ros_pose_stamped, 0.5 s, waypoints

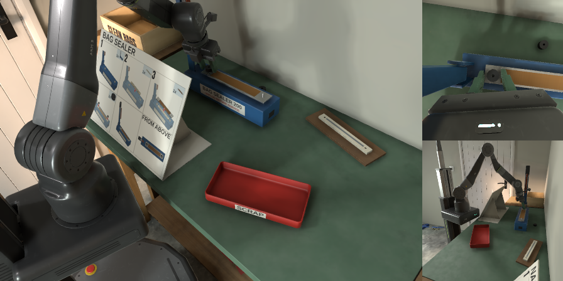R 572 288 100, 30 16 -94, 49 -87 0, 37. Base. Camera 144 -604 736, 29 64 -71, 87 -48 -7
pose: {position: {x: 0.5721, y: 0.2876, z: 0.1001}, orientation: {x: -0.953, y: -0.248, z: -0.167, w: 0.043}}
gripper: {position: 0.0373}
base: {forward: 0.0000, left: 0.0000, turn_left: 0.000}

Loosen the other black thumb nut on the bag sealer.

pose: {position: {x: 0.5720, y: 0.2858, z: 0.0994}, orientation: {x: -0.888, y: -0.425, z: -0.157, w: 0.076}}
gripper: {position: 0.0213}
base: {forward: -0.0001, left: 0.0000, turn_left: 0.000}
